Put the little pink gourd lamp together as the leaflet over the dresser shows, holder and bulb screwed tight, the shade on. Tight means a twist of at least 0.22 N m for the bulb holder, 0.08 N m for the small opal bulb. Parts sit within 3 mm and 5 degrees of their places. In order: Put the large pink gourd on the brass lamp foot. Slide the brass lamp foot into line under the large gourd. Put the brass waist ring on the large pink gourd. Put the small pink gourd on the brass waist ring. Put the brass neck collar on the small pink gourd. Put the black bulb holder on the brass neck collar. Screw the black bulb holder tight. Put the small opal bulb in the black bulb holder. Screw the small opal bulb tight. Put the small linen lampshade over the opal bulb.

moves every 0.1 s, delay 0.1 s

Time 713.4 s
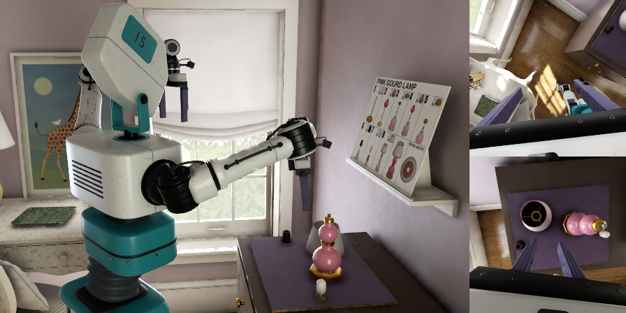C514 R554623580512599498487499401051e533551508 L435561654500600500570500429128e370521628

R483533538501500504500e490522537
R484534537501499504500e488525536
R485534536501499504500e484525536
R487532531501500503500
R489528525501500502500
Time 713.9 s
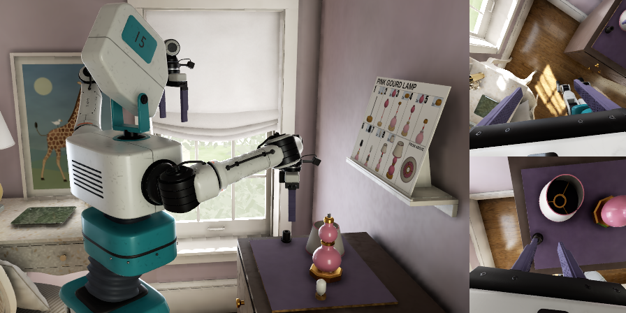C514 R545641601502600499488499401051e527563529 L435561655500600500570500429128e370521628

R493522518
R496516512501500500500
R498508506501500500500
hold
hold
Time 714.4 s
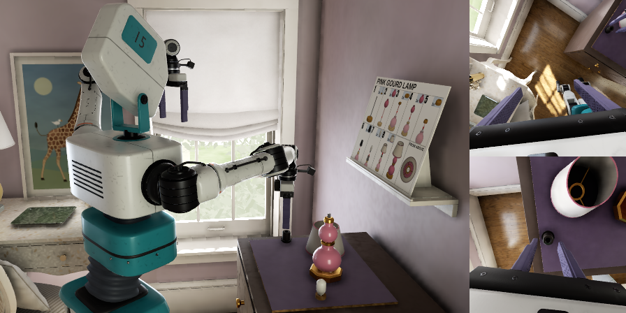C514 R542652610500600499488499401051e521572539 L435561655500600500570500429128e370521628

hold
R501500500
R501504500
R502511499
R502517499
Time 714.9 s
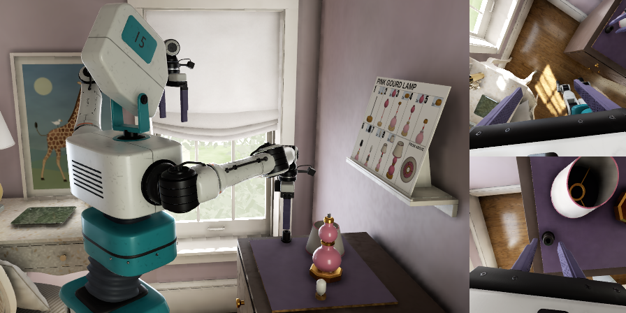C514 R542653610500600500488500401051e521572539 L435561655500600500570500429128e370521628

R501520499
R501519500
R500516500
R500510501
R500505500
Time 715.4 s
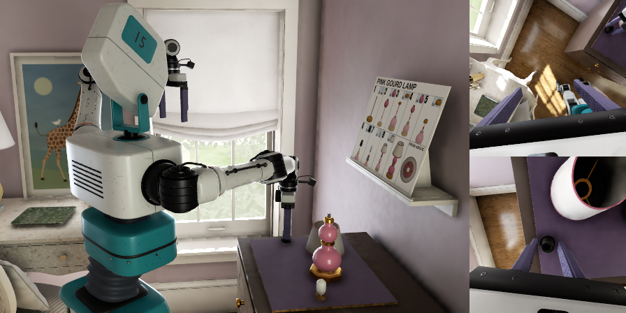C514 R543662609500600500487500401051e520578540 L435561655500600500570500429128e370521628

R500501500
hold
hold
R500500500500500500460
R500500500500500500460
R500500500500500500460
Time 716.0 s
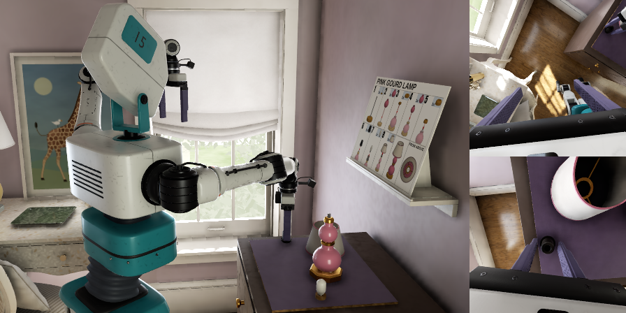C514 R543663609500600500488500401050e520578540 L435561655500600500570500429128e370521628

R500500500500500500460
hold
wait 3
R501489498500499500500
R503478494500498500500
R506467486500495500500
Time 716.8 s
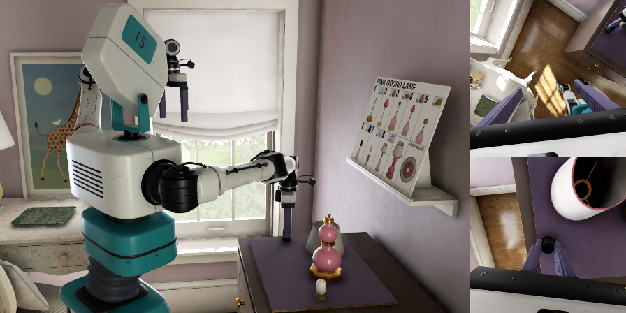C514 R543660609501600500489500401029e521577539 L435561655500600500570500429128e370521628

R509460478500493501500
R512456472500491501500
R512457470499489501500
R513458468499488500500
R514459467499488500500
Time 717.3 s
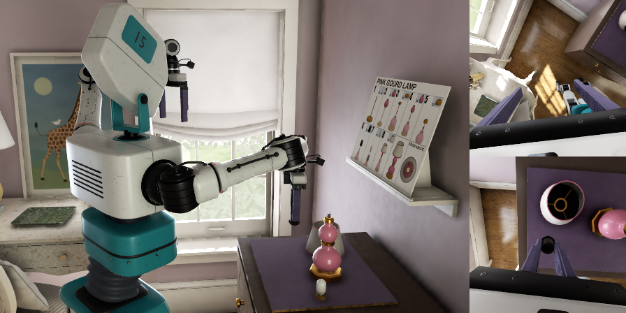C514 R548641597500600501503501400029e530563524 L435561654500600500570500428128e370521628

R515460465499488501500e508477467
R515462463499487501500
R516464462499487500500
R517467461500488500500
R518471458500489501500
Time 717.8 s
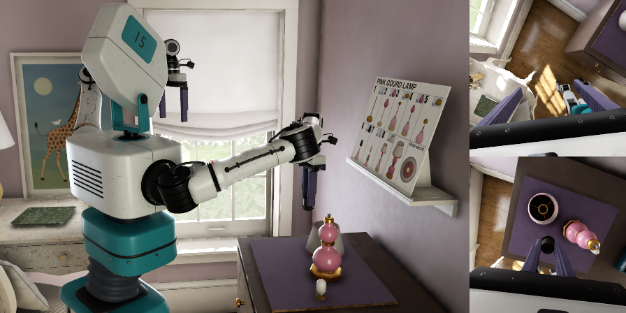C514 R555619578501600500526500404029e535552505 L435561655500600500570500429128e370521628

R518476456499490501500
R517484459499491500500
R516491464499493500500
R512497472499495500500
R508502481499497500500
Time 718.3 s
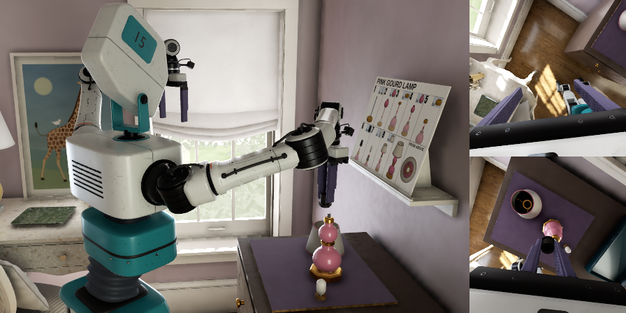C514 R565608554500600501544501410029e536551486 L435561654500600500570500429128e370521628

R504502490
hold
hold
hold
R501506500
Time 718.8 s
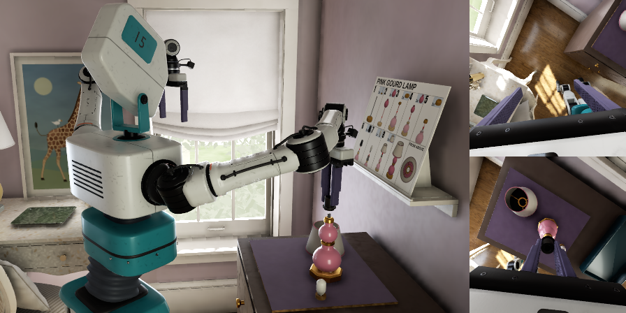C514 R566608550500600500546500411029e536552482 L435561655500600500570500429128e370521628

R501511501
R500512500
R500510500e500500498
R500506500
hold
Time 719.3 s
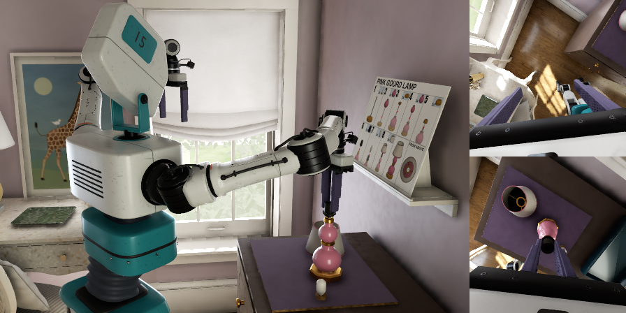C514 R567613550500600500546500411029e537553482 L435561654500600500570500428128e370521628

hold
R500501501500522500500
R500501501500544500500
R500501501500552500500
R500501501500553500500e498495499
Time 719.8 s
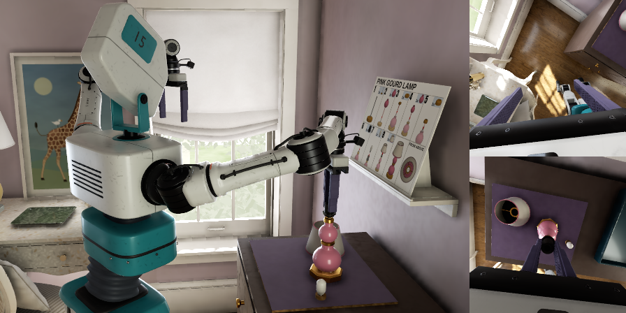C514 R567613550500600500505500400029e537553482 L435561654500600500570500429128e370521628

R500501501500553500500
R500501501500553500500
R500501502500553500500
R500501502500552499500e497493500
R500501502501552499500
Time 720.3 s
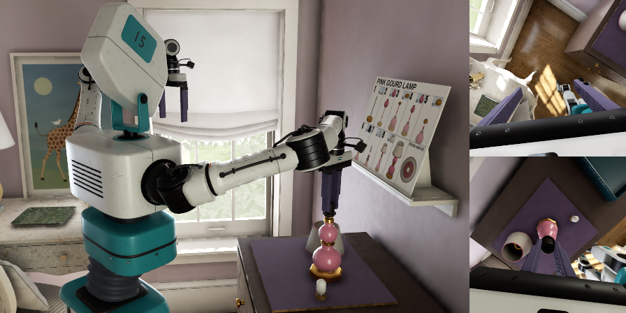C514 R567613550500600500425499434029e536551482 L435561654500600500570500429128e370521628

R501501502501553500500
R501501502500553500500
R501501502500553499500
R501501502500553499500e497493500
R501501501501553499500
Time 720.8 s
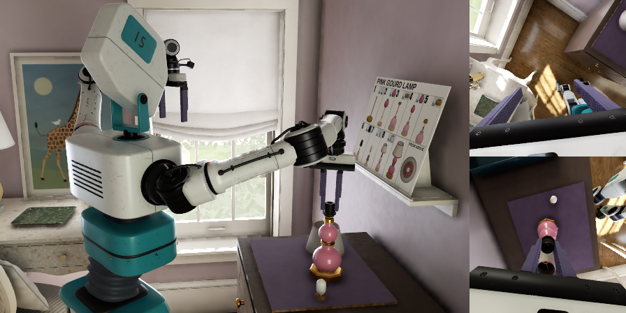C514 R566613550499600500407500536029e535548482 L435561654500600500570500429128e370521628

R501501501500553499500
R502501501500553499500
R502501501500553499500
R502501501500553499500e500500500
R502501501500553499500
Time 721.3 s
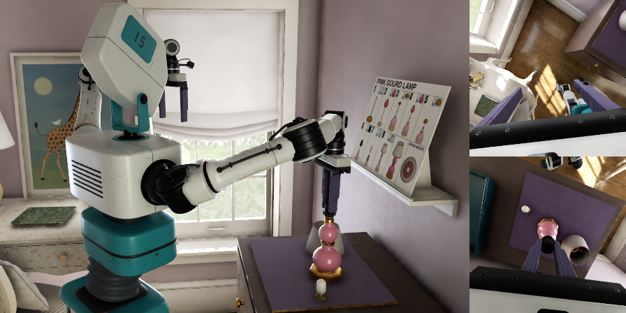C514 R566613550500600500470500596029e534546482 L435561654500600500570500429128e370521628

R502501501500553500500
R502501501500553500500e501502501
R502501501500553499500
R502501500500553500500
R502501500500553500500
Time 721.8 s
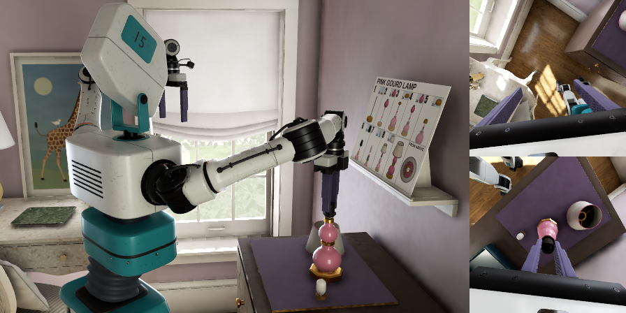C514 R566614550500600500572500570029e534546482 L435561654500600500570500429128e370521628

R502501500500553500500
R501501500500549500500
R501501500500530500500
R501501500500511500500
hold
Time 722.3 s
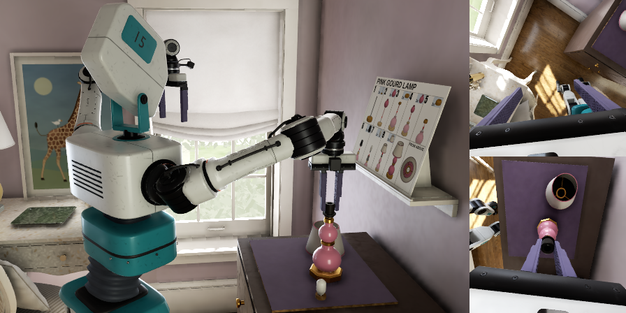C514 R566614550500600500600500501029e534544483 L435561655500600500570500429128e370521628

hold
R501501500500500500510
hold
hold
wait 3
R500499500500496500500
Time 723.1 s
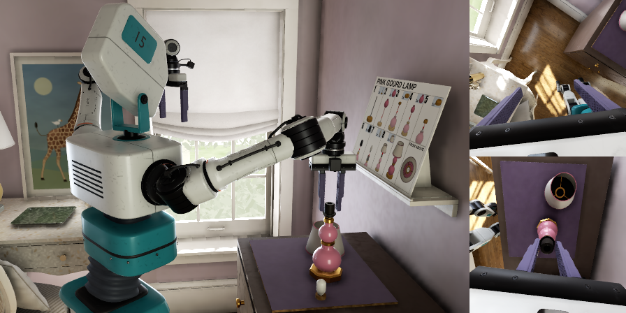C514 R567614550500600500600500500039e534544483 L435561655500600500570500429128e370521628

R500499500500478500500
R500499500500458500500
R500500500500449500500
R500500500500448500500e501502500
R500500500500447500500
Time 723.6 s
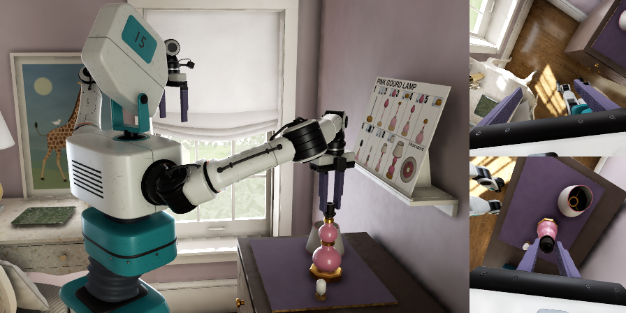C514 R567614550500600500586500550039e534546482 L435561655500600500570500429128e370521628

R500499500500447500500
R500500500500448500500
R500500500500448500500
R499500500500447500500
R500500500500447500500e501502500
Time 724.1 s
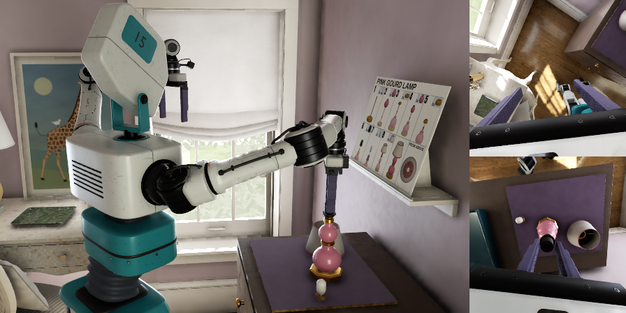C514 R567613550500600500505500600039e535549482 L435561655500600500570500429128e370521628

R500500500500447500500
R500500500500448500500
R500501500500448500500
R500500500500447500500
R500500500500447500500e501503500
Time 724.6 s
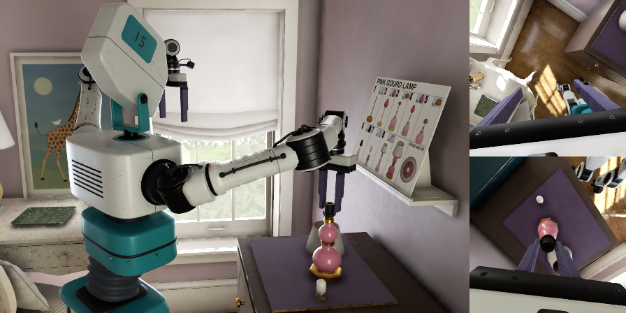C514 R567613550500600500419500558039e536551482 L435561655500600500570500429128e370521628

R500500500500448500500
R500500500500448500500
R500500500500447500500
R500500500500447500500e500501500
R500500500500448500500
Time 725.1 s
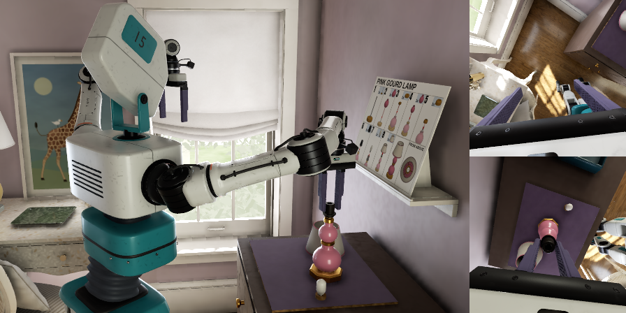C514 R567613550500600500407500463039e537554481 L435561655500600500570500429128e370521628

R500500500500448500500
R500500500500447500500
R500500500499447500500
R500500500499448500500e500499502
R500500501500448500500
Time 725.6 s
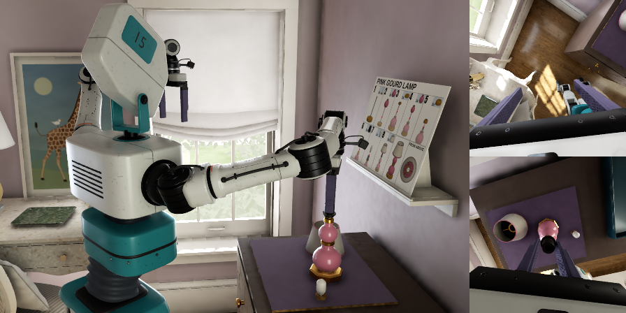C514 R567613550500600500480500402039e537555481 L435561654500600500570500428128e370521628

R500500500500447500500
R500501499500447500500
R500500500500451500500
R500500500500470500500
R500500500499489500500
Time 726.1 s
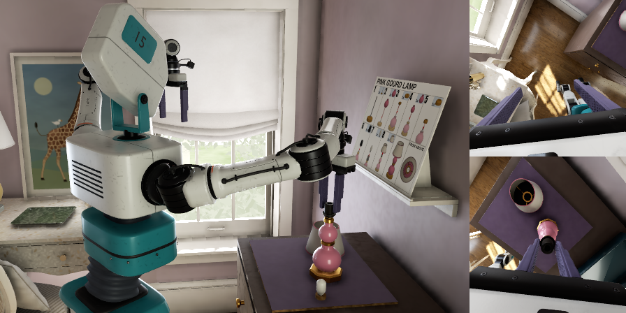C514 R567614550500600500570500429039e538557481 L435561655500600500570500429128e370521628

hold
R500500500500501500461
hold
hold
hold
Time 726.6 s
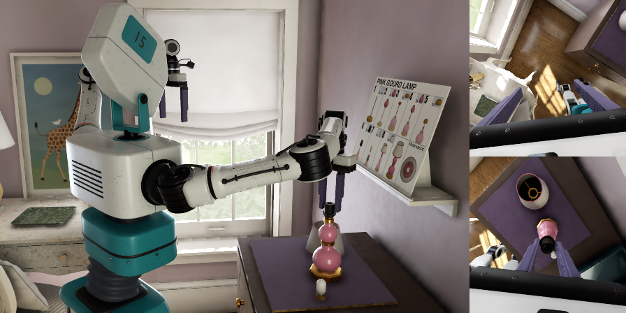C514 R567614550500600500576500435039e538557482 L435561655500600500570500429128e370521628

hold
hold
R500500500500503500500
R500500500500522500500
R500500500500542500500e499495500
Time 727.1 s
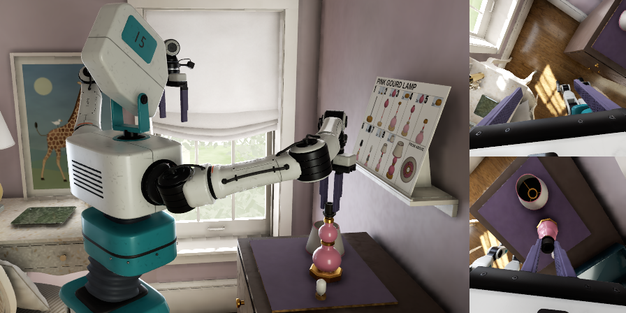C514 R567614550500600500572500431030e538557482 L435561655500600500570500429128e370521628

R500500500500551500500
R500500500500552500500
R500500501500552500500
R500500501500553500500e498495500
R500500501500553500500
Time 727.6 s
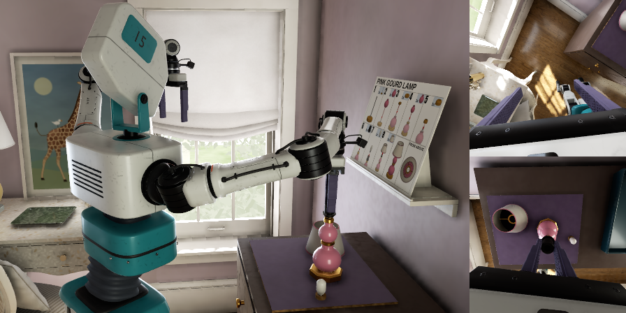C514 R567614550500600500485500401030e538555482 L435561654500600500570500429128e370520628

R500500501500553500500
R500500501500552499500
R500500501500552499500
R501500501501553499500e499495499
R501500502500553499500
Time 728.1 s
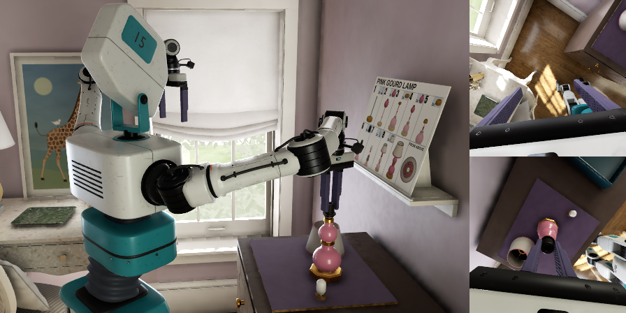C514 R566614550500600500409499459030e537554482 L435561654500600500570500428128e370521628

R501500502500553499500
R501500501500553499500
R501501501501553499500e498494499
R501501501500552499500
R501501501500552499500
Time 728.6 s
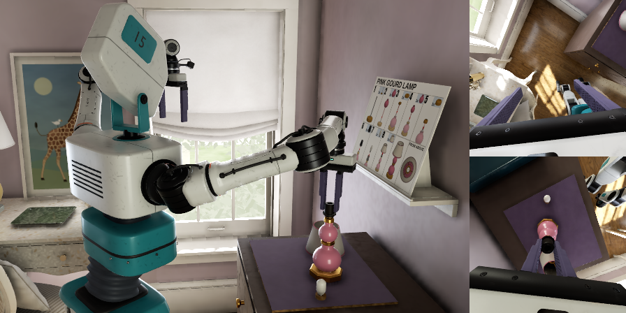C514 R566614550499600500416500555030e536551482 L435561654500600500570500429128e370521628

R502500501500553499500
R502501501500553499500
R502501501500553499500e498493501
R502501501500553499500
R502501501500553499500
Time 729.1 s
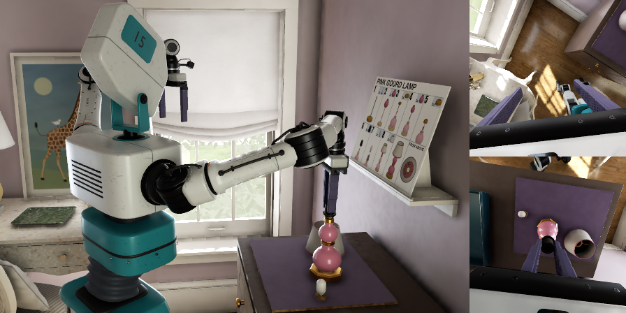C514 R566614550500600500500500600030e535549482 L435561654500600500570500428128e370521628

R502500500500553500500
R502500500500552500500
R501500500500552500500e497493502
R501501500500553500500
R501500500500553500500
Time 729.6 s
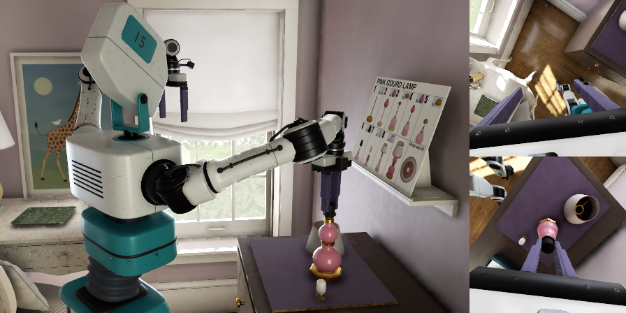C514 R566614550500600500584500555030e534546482 L435561655500600500570500429128e370521628

R502500500500549500500
R502500500500531500500
hold
R501500500500502500500
hold
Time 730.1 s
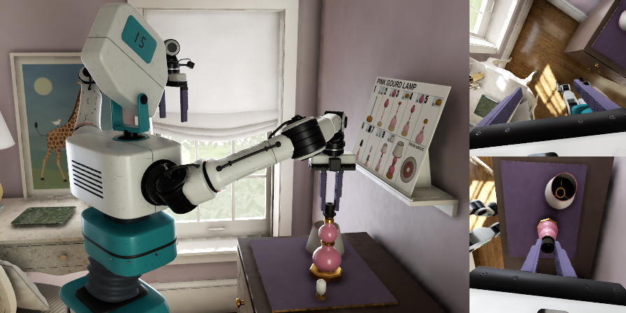C514 R566614550500600500600500500030e534544483 L435561655500600500570500429128e370521628

hold
R501500500500500500510
hold
hold
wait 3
R500500500500496500500
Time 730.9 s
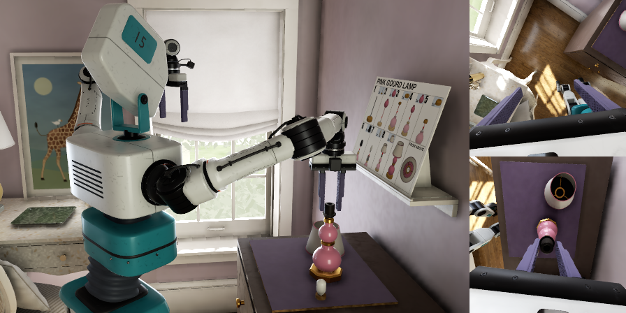C514 R567614550500600500600500500040e534544483 L435561655500600500570500429128e370521628

R500500500500477500500
R500500499500458500500
R500501499500449500500e502503500
R500500500500448500500
R500500501500448500500
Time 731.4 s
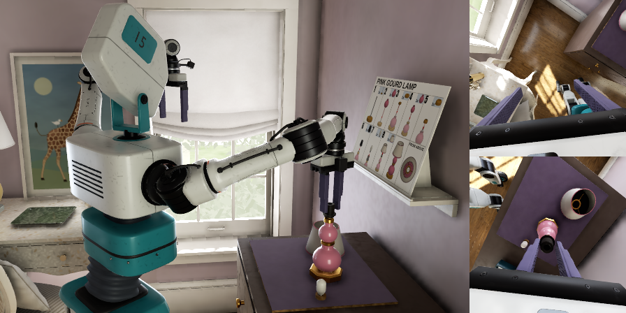C514 R567614550500600500581500559040e534546482 L435561654500600500570500428128e370521628

R500500500500447500500
R500500500500447500500
R500500499500447500500
R500500500500448500500e501502500
R500500500500448500500
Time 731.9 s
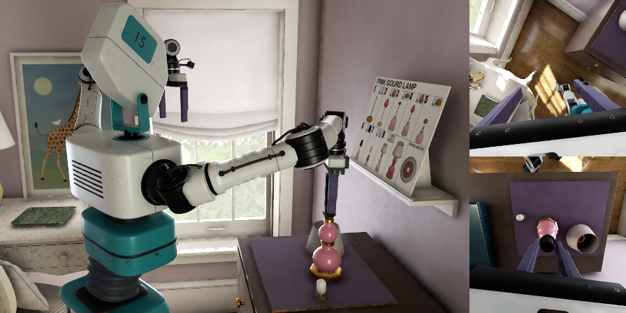C514 R567614550500600500495500600040e536549482 L435561655500600500570500429128e370521628

R500500500500447500500
R500501500500447500500
R500500500500448500500
R500500500500448500500e500501500
R500500500500447500500
